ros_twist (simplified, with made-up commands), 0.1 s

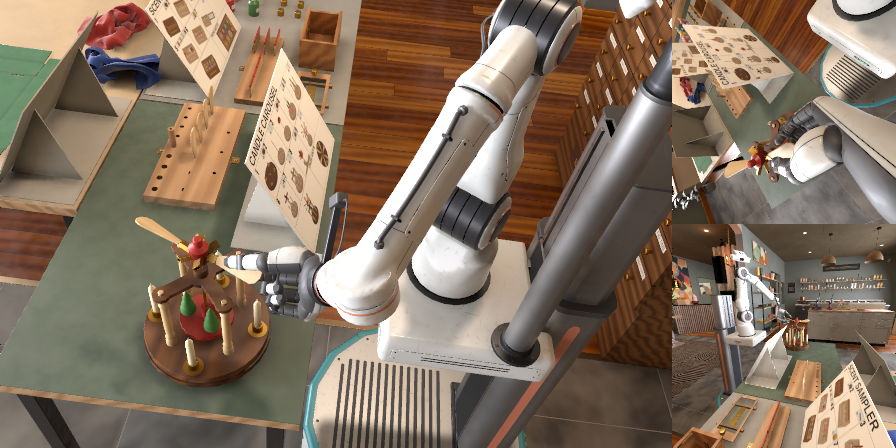R 438 163 269, 93 -18 -31, -36 -54 -76, 22, tips 22 45 176, 33 89 178, 7 88 177, -14 57 94, -30 56 85. Base. Camera 286 770 1059, 1 -68 -74, -99 -10 9

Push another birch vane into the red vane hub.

twist: {linear: {x: 0.000, y: 0.000, z: 0.000}, angular: {x: 0.00, y: 0.00, z: 0.00}}
gripper: {position: 0.024}
thumb: {thumb_x: -0.004, thumb_y: -0.010, thumb_z: 0.000}
index: {index_x: 0.000, index_y: 0.000, index_z: 0.000}
middle: {middle_x: 0.000, middle_y: 0.000, middle_z: 0.000}
ring: {ring_x: 0.000, ring_y: 0.000, ring_z: 0.000}
little: {little_x: 0.000, little_y: 0.000, little_z: 0.000}
cmd_vel: {linear: {x: 0.000, y: 0.000}, angular: {z: 0.00}}
